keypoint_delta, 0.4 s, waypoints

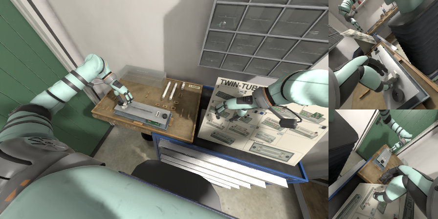R 230 354 225, 0 100 0, -92 0 40, 32, tips 12 17 104, 20 62 105, 5 62 105. L -208 435 376, -1 99 -12, -95 2 30, 27, tips 13 -19 105, 20 -59 105, 4 -59 105. Base. Head 18 52. Camera 1498, -1 80 60, 100 1 0

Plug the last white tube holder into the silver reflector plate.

R501500500502501498493500502t500500500i500499500m500499500 L498475486508501525500502528t500500500i500500500m500501500 B500499500 E500500
